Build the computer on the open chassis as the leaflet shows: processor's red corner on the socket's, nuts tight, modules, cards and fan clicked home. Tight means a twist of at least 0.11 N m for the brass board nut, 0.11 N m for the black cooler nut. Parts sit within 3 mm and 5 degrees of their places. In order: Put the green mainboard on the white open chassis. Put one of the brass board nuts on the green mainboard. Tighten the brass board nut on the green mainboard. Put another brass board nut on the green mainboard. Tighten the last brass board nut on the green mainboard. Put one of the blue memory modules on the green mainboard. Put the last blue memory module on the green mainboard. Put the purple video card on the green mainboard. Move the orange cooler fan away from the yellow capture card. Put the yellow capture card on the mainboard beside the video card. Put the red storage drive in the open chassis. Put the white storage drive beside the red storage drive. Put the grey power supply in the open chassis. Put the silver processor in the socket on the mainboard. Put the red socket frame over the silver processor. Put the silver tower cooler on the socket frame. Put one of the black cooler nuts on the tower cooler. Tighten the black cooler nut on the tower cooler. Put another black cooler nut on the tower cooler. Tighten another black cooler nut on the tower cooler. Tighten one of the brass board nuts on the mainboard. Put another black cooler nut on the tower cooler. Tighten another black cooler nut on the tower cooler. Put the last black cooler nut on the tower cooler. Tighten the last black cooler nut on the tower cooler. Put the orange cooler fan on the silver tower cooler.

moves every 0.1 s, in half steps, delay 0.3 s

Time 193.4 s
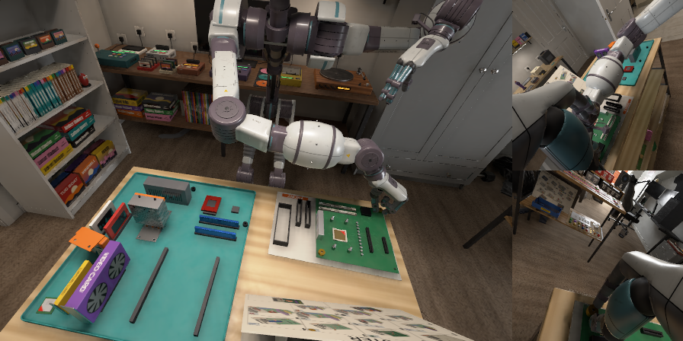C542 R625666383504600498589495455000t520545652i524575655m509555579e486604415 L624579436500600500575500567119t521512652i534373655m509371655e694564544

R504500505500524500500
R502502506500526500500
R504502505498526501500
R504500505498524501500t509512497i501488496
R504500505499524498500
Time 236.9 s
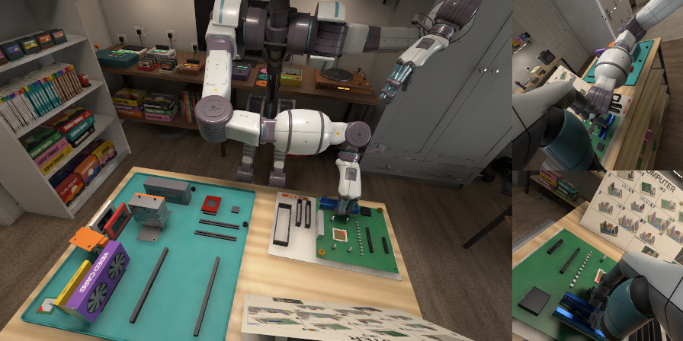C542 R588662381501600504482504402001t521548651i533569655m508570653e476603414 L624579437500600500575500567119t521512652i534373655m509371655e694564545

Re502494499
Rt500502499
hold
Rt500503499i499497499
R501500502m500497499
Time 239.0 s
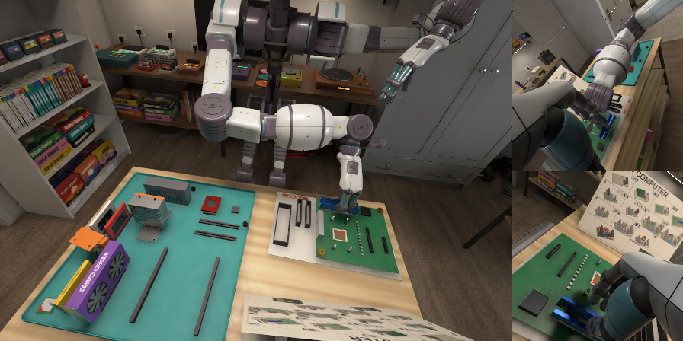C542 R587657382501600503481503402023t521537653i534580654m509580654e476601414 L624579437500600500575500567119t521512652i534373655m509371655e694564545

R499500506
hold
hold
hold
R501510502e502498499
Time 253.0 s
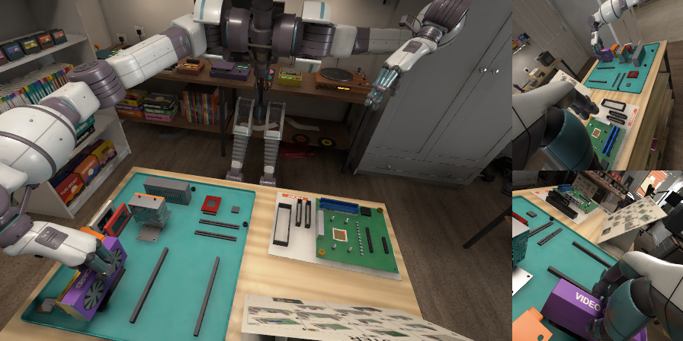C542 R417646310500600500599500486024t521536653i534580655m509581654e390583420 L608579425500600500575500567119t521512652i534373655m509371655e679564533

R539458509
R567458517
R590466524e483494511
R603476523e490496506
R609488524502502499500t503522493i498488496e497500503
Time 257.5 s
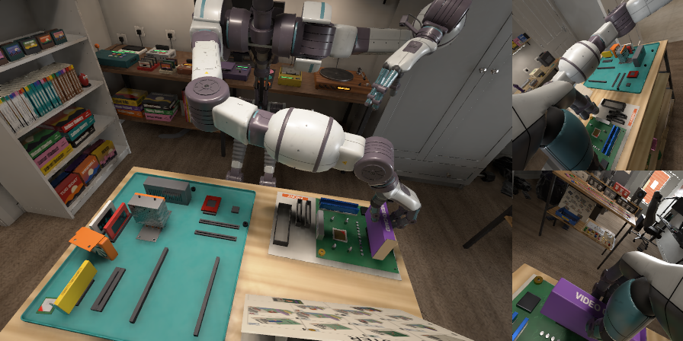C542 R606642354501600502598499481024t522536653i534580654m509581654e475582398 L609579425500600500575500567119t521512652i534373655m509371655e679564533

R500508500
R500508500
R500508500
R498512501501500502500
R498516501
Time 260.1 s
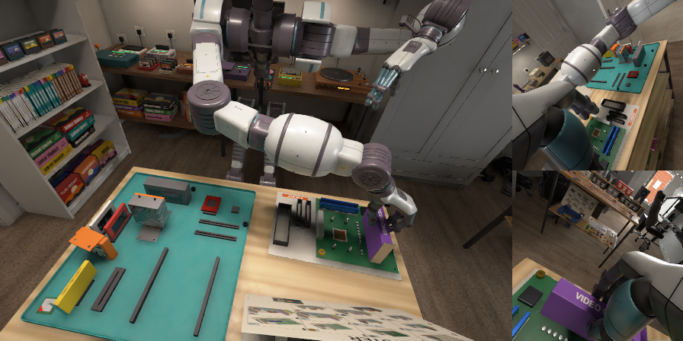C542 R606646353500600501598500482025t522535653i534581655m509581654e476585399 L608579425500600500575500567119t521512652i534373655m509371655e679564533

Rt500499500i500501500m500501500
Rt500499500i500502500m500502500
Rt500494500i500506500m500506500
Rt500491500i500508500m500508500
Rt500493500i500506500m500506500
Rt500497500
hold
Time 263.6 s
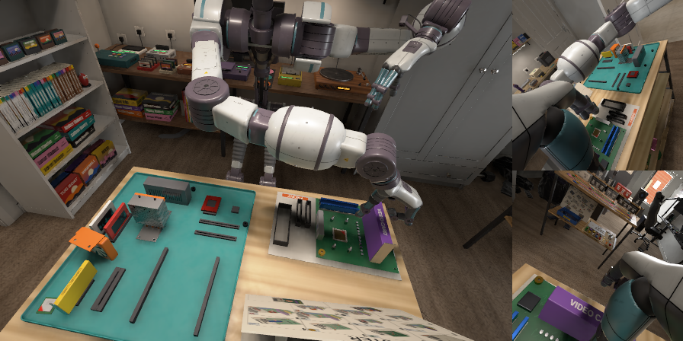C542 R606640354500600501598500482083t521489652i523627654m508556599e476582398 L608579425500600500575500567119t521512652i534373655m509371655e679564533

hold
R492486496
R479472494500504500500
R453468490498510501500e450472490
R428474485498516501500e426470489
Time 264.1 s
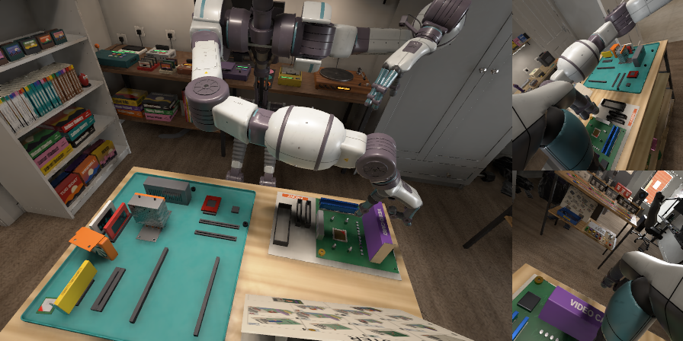C542 R606639354500600501598500482083t521487652i522626654m508555593e476582398 L608579425500600500575500567119t521512652i534373655m509371655e679564533

R405480477500520500500e405476493
R395488478500522500500e397484498
R391494476498522501500e396488503
R391498476500522500500e400490508
R394500476500524500500e404490513
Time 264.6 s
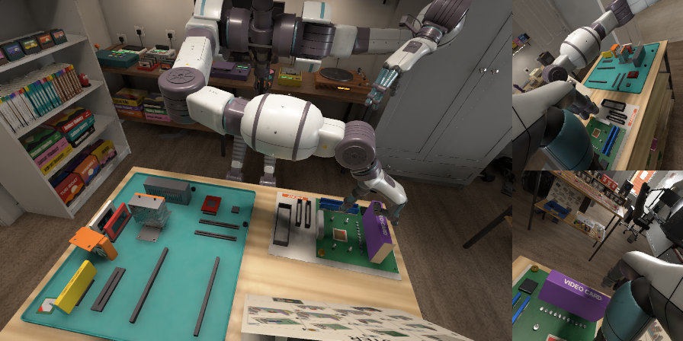C542 R588633350499600500595501470083t521487652i522626654m508555593e460576396 L608579425500600500575500567119t521512652i534373655m509371655e679564534

R393500478498524501500e406492516
R393500478498522501500e410492520
R391500476500522500500e413492523
R393500475500524500500e415492527
R391502476498524501500e419496528
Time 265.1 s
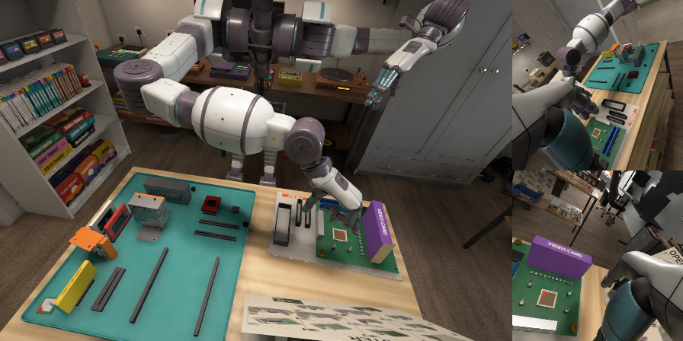C542 R559632343499600498586500450083t521487652i522626654m508555593e433573399 L608579425500600500575500567119t521512652i534373655m509371655e679564534

R391498476498522501500e422496531
R393498478497522500500e425496534
R394500476497524500500e429498536
R394500476500524500500e434498537
R391502476500524500500e436498538
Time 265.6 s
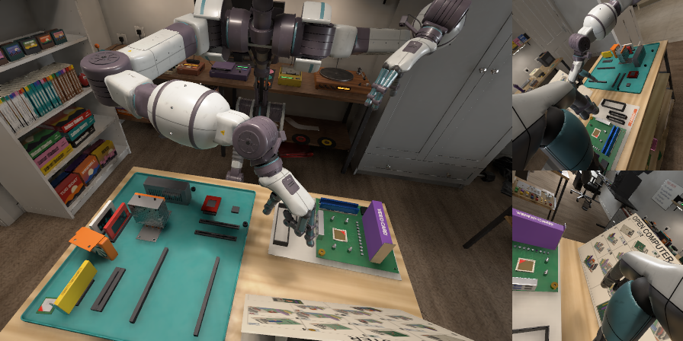C542 R530632337499600496573498432083t521487652i522626654m508555593e410572406 L608579425500600500575500567119t521512652i534373655m509371655e679564533

R391500476497524500500e437496540
R391500476497522500500e441498539
R391498476498522501500e445498541
R393500478498524501500e450500540
R394500476497524500500e452498540
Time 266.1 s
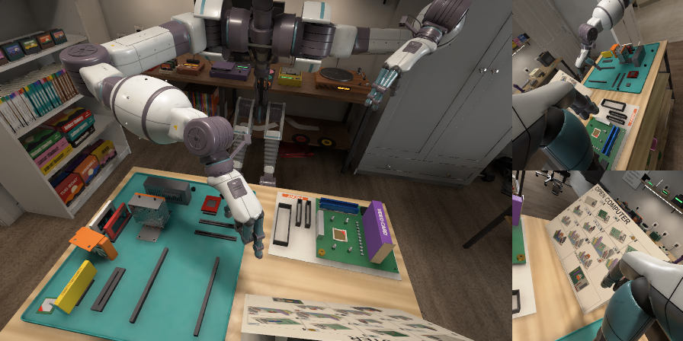C542 R500632330499600495556496417083t521487652i522626654m508555593e391571417 L608579425500600500575500567119t521512652i534373655m509371655e679564534

R393504478499524498500e454500541
R391498476499524498500e458498540
R391500476497522500500e461498538
R391500476497522500500e464502538
R391500476497524500500e467500535
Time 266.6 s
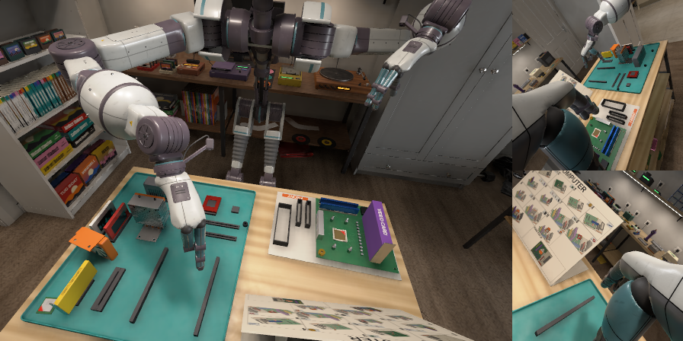C542 R471632324499600493537494407083t521487652i522626654m508555593e377571428 L608579425500600500575500567119t521512652i534373655m509371655e679564533

R393498475497524500500e472496532
R393504478499524498500e475498529
R394500476497524497500
R391502476497524500500
R393506478497522500500
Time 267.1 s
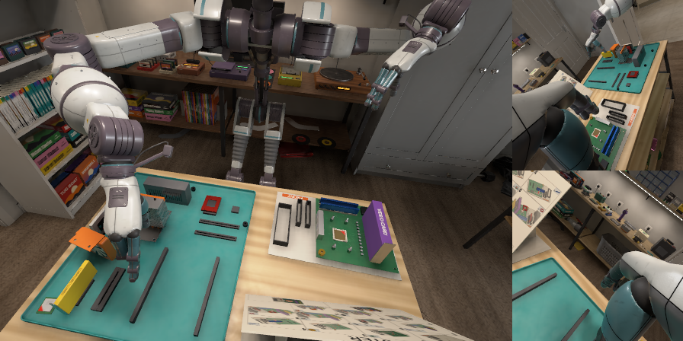C542 R439632317499600492514492401083t521487652i522626654m508555593e366571440 L608579425500600500575500567119t521512652i534373655m509371655e679564533

R394514476497522500500e485502520
R400524477497522500500e489504517
R416536481497518500500e493512511
R437546487499514498500
R465542493
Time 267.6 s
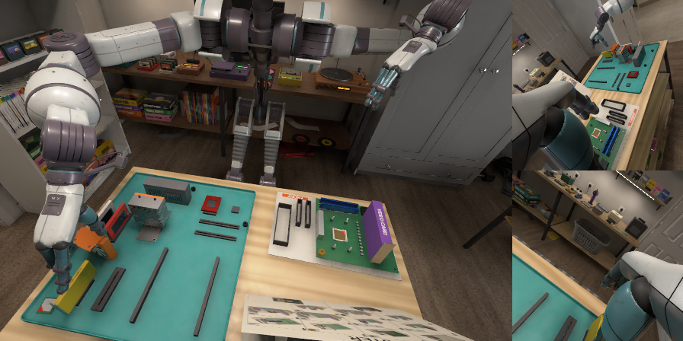C542 R413634311499599490494490401084t521487652i522626654m508555593e363572445 L608579425500600500575500567119t521512652i534373655m509371655e679564533

R487530497498504501500
R500516500
R503506500
hold
Ri500503499
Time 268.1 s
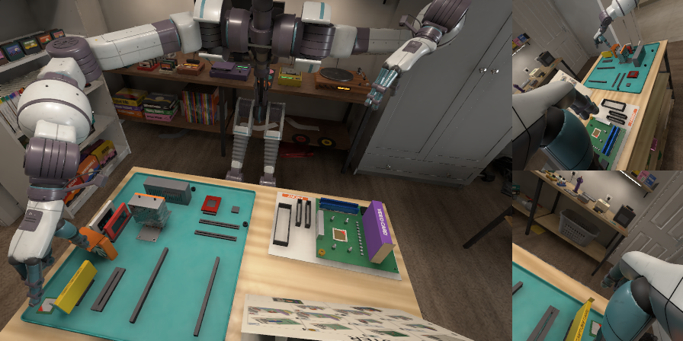C542 R401644308499599489485489402084t521487652i522626654m508555593e362576446 L608579425500600500575500567119t521512652i534373655m509371655e679564533

hold
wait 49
R500498500500498500500t500502501i500499500
R500492503500494500500t500507502i500496501
R498484507501488502500i500495501
R497482513501480502500t500510502i500498501
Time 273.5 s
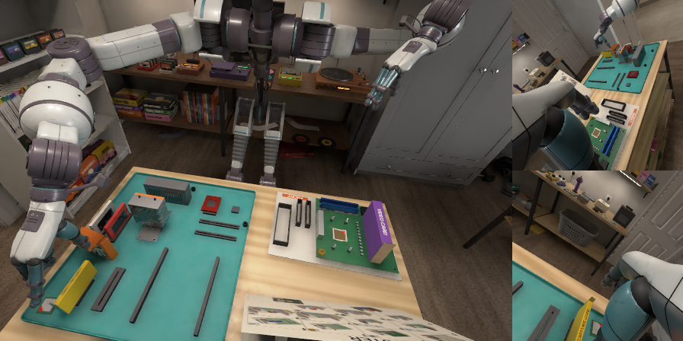C542 R401644308498599489485489402084t521487652i522628653m508555593e362576446 L608579425500600500575500567119t521512652i534373655m509371655e679564533

R497486518503472503500t500502500i500503499
R495490519504468502500t500503501i500502500
R495492519504466502500t500506501i500494501m501499497e489484515
R495494519504464502500t500499500i499500500m500499500
R497496521504464502500t500497499m500500501
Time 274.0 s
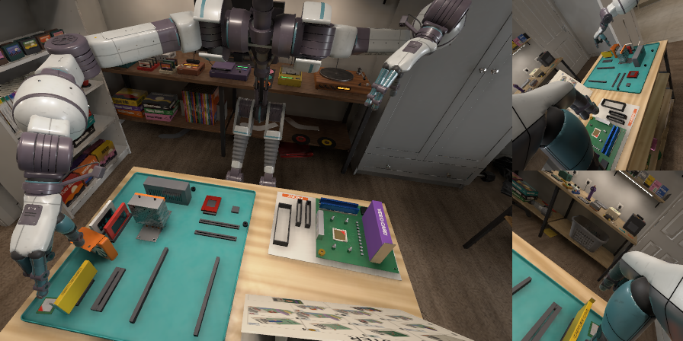C542 R401641311498599490500490401071t521496654i522620656m508555593e360574449 L608579425500600500575500567119t521512652i534373655m509371655e679564533

R497500521506464501500
R497500521506466501500
R495498519503466500500
R497498521503464500500
R497500521506464501500
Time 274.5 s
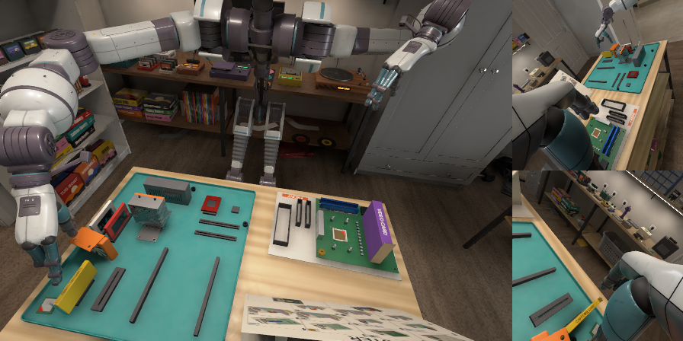C542 R400639317498600493536494407074t521494653i521621655m508555593e357573453 L608579425500600500575500567119t521512652i534373655m509371655e679564533

R498500520506464501500e505504493
R497500518504464499500e506504492
R497500521504464499500
R497502521504464502500
R497502521504466502500
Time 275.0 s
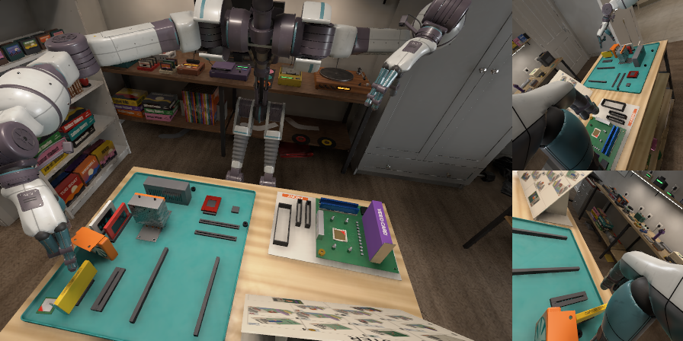C542 R399639322499600495562497422074t521493653i521622655m508555593e357575453 L608579425500600500575500567119t521512652i534373655m509371655e679564533

R497500521506466501500
R497500518506466501500
R498502517504470499500
R499502514504476499500
R498500510503482500500e508494485
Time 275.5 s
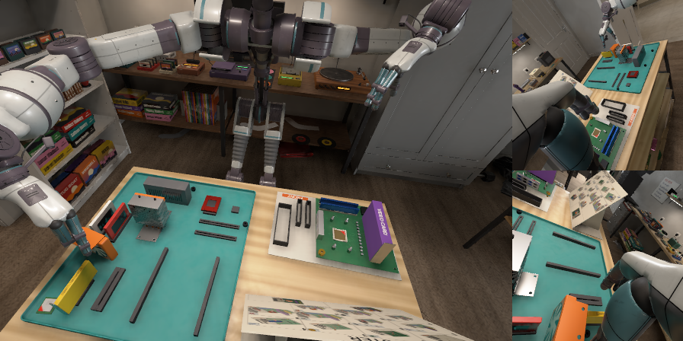C542 R398639328500600498584499446074t521493653i521622655m508555593e359577451 L608579425500600500575500567119t521512652i534373655m509371655e679564533

R498500507503488500500
hold
hold
R500500500501500502500
hold
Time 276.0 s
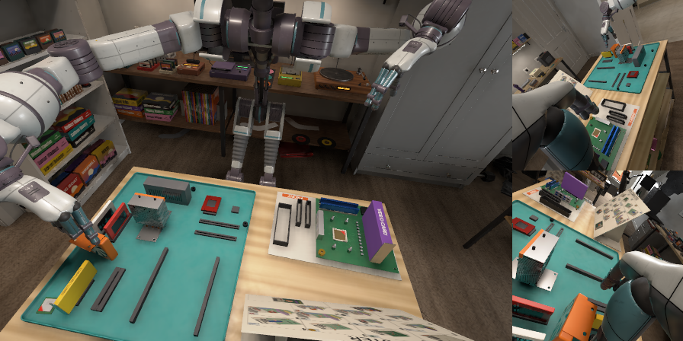C542 R398639331501600500594499465074t521493653i521622655m508555593e362577447 L608579425500600500575500567119t521512652i534373655m509371655e679564533

R501502502
R505512506
R510526512
R513540518
R514550520
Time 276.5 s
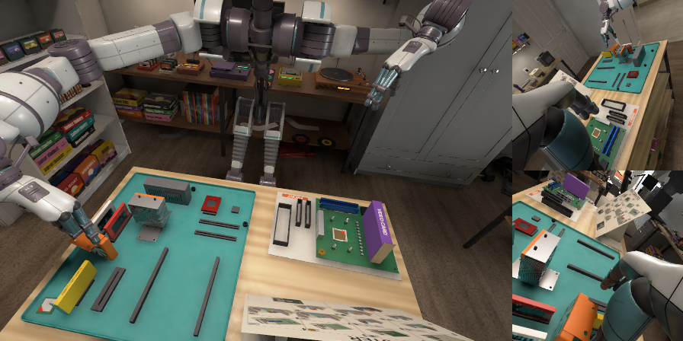C542 R398639332500600501594500465074t521493653i521622655m508555593e362577447 L608579425500600500575500567119t521512652i534373655m509371655e679564533

R509546514
R502536506
R501526502
R500522500
R500512500e500498497
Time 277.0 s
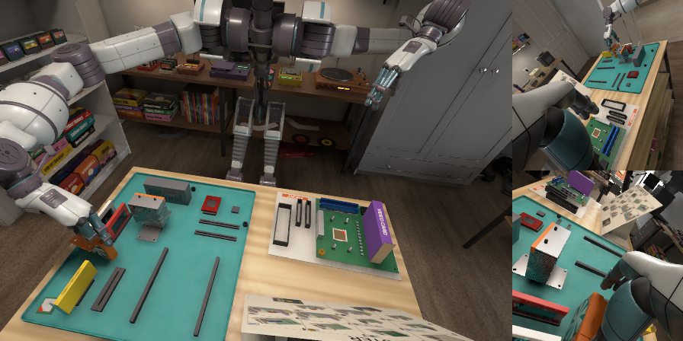C542 R401649336500600501594500465074t521493653i521622655m508555593e361582450 L608579425500600500575500567119t521512652i534373655m509371655e679564533

R500504500
hold
hold
Rt500504500i500499500
Rt500505500i500497500
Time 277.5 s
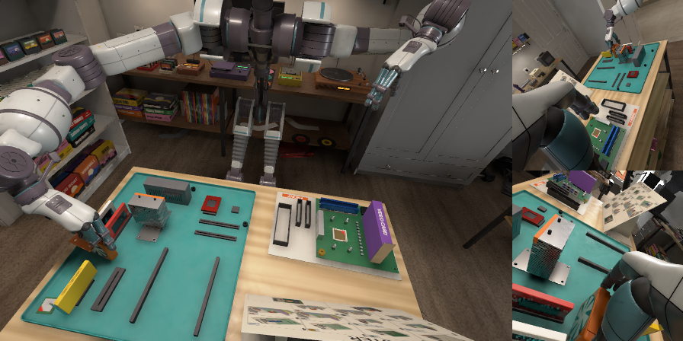C542 R401654336500600501594500465074t521493653i521622655m508555593e361583450 L608579425500600500575500567119t521512652i534373655m509371655e679564533

Rt500505500
Rt500505500i500498499
Rt500505500i501498499
Rt500505500i501497500
Rt500499500i500495500
Ri500494500
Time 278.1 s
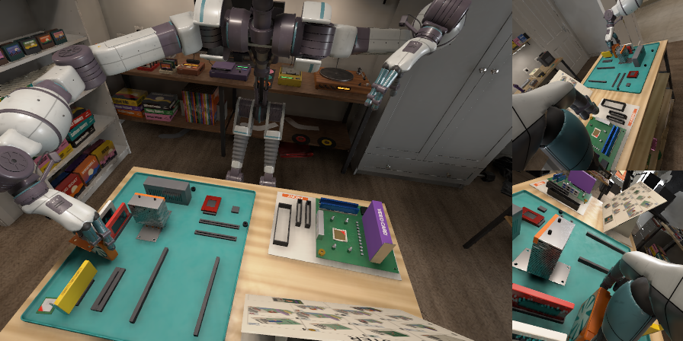C542 R401654336500600501594500465067t522499653i521618655m508555593e361583450 L608579425500600500575500567119t521512652i534373655m509371655e679564533

Rt500498500
Ri499500500
Rt500507501i500495501m500500499
Rt500518501i501485501m500499496
Rt501527500i502474500
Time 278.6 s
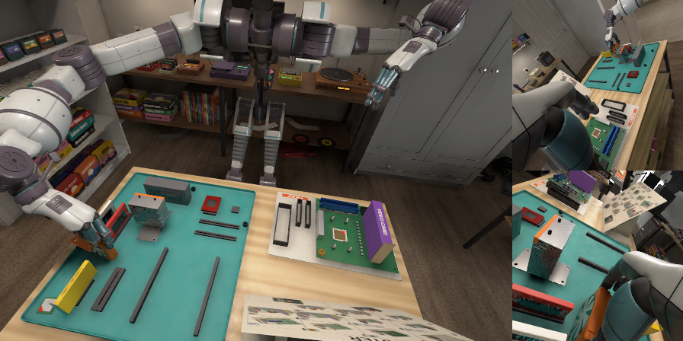C542 R401654336500600501594500465063t521500653i522612655m508555593e361583450 L608579425500600500575500567119t521512652i534373655m509371655e679564533

Rt501527499i502473499m500500496
R500492500m501500496
R500482500m501500496
R500474500m500500496
R500474500m500500496
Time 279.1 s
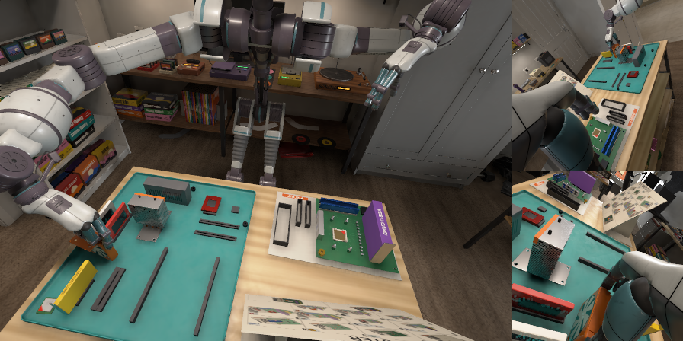C542 R401654336500600501594500465057t522504654i521610655m508554589e361583450 L608579425500600500575500567119t521512652i534373655m509371655e679564533

R500480500
Rm500500496
hold
hold
R515490496500498500500m500501498
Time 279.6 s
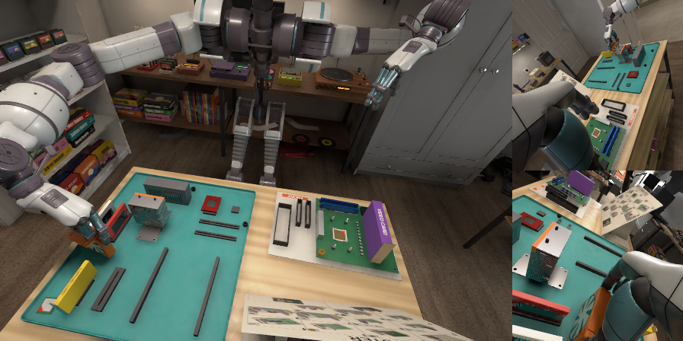C542 R401648336500600500594500465057t522504654i521610655m509554583e360581450 L608579425500600500575500567119t521512652i534373655m509371655e679564533

R534480487500496500500
R562480474500494500500e523492465
R584486464500492500500e536494449
R599490456500490500500e547498440
R602494457500490500500e553502435
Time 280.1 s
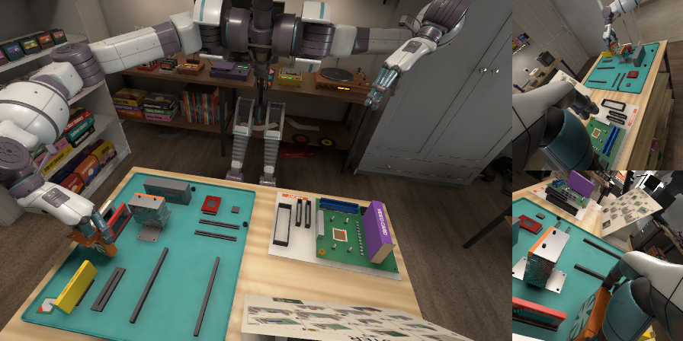C542 R404646335500600500594500466058t522504654i521610655m509555579e361581449 L608579425500600500575500567119t521512652i534373655m509371655e679564533

R602498457500490500500e558504436
R602498457500490500500e562504437
R602498457498490501500e567500436
R603500458498488501500e572502440
R599498459499490498500e573502441
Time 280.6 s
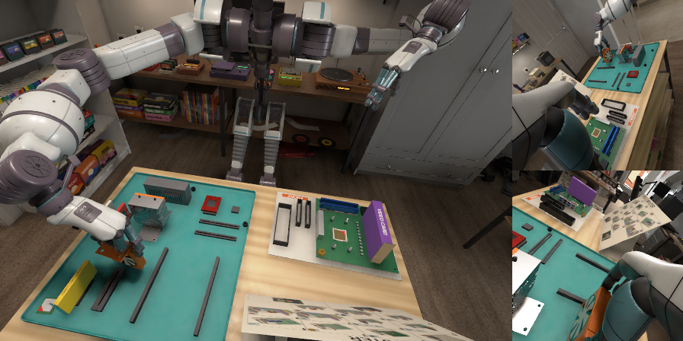C542 R429644324500600501597500475058t522504654i521610655m509555579e374581433 L608579425500600500575500567119t521512652i534373655m509371655e679564533

R591502463500492500500
R572512471498492501500
R552522478
R524530488
R506526498
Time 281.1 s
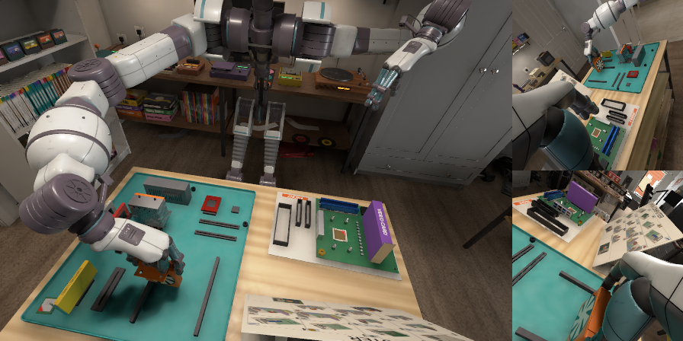C542 R456644313500600502599500484058t522504654i521610655m509555579e394581417 L609579425500600500575500567119t521512652i534373655m509371655e679564533

R498514501
hold
hold
hold
hold
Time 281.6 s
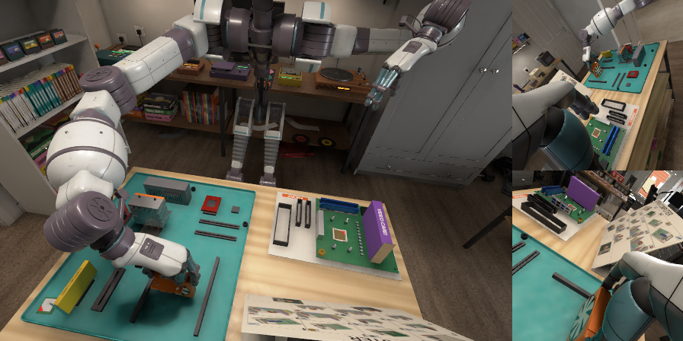C542 R463650310500600501599500486058t522504654i521610655m509555579e400585413 L608579425500600500575500567119t521512652i534373655m509371655e679564533

hold
R500502500500498500500
R500508500
R500510500
R499512498
R499510498
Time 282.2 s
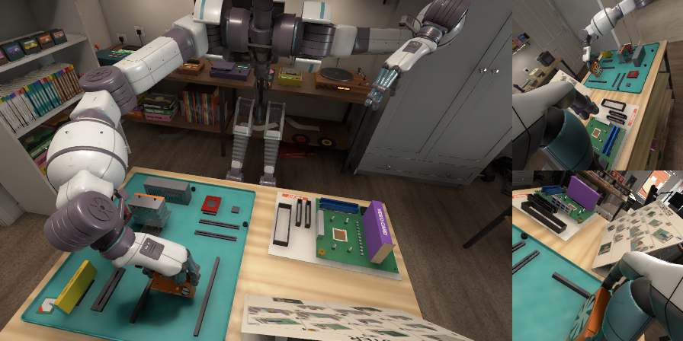C542 R463650310500600500599500487058t522504654i521610655m509555579e401585413 L608579425500600500575500567119t521512652i534373655m509371655e679564533

R500512500
R500510500
R500510500e502498499
R500500500
hold
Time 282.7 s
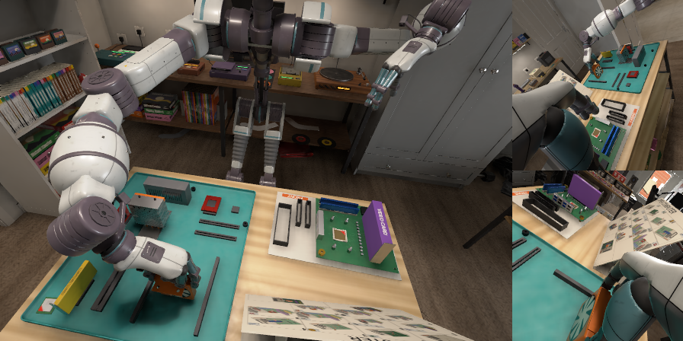C542 R463654309500600501599500487058t522504654i521610655m509555579e402586413 L608579425500600500575500567119t521512652i534373655m509371655e679564533

Rt499526499i503474499m500501500
hold
hold
hold
Rt501518500i501481500
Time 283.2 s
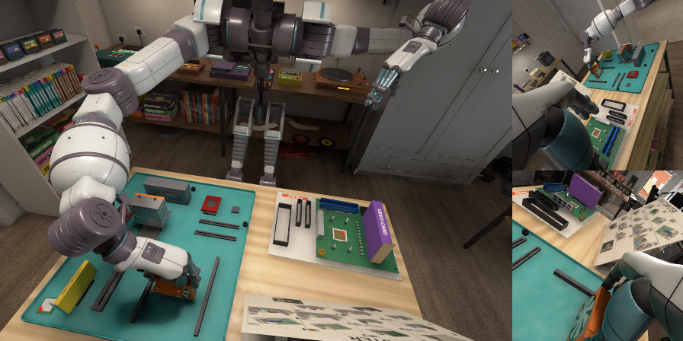C542 R463654309500600501599500487058t522504654i521610655m509555579e402586413 L608579425500600500575500567119t521512652i534373655m509371655e679564533

Rt500505500i500495500
Rt500499500i500501500
hold
Ri500501500
Rt500499500
Rt500497500i500503500
Rt501492500i500508500m500499505
Rt501492500i500509500m500500507
Rt501495500m500500507
Rm500500507
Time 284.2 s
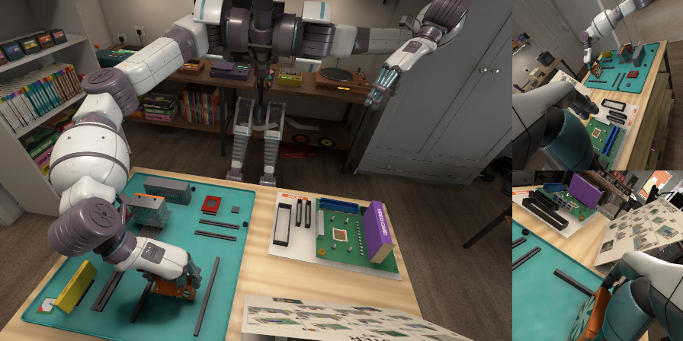C542 R463654309500600501599500487067t520499653i521616655m509556580e402586413 L608579425500600500575500567119t521512652i534373655m509371655e679564533

Rm500499506
Rm500499506
hold
hold
hold
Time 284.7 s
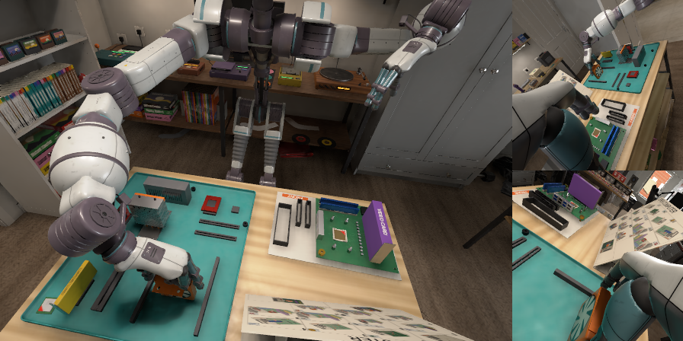C542 R463654309500600501599500487075t521494653i521623655m509555590e402586413 L608579425500600500575500567119t521512652i534373655m509371655e679564533

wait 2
R500482500
R500466500
R500462500
R498472501500498500500
R500484500
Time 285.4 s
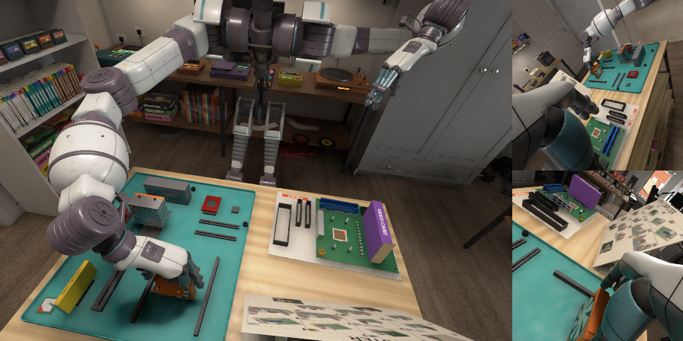C542 R463651309500600500599500487074t521494653i521623655m509555593e401585413 L608579425500600500575500567119t521512652i534373655m509371655e679564533

hold
hold
R500500500
R498496501500502500500t500498500i500502500
R493484501500506500500t500494499i500505499
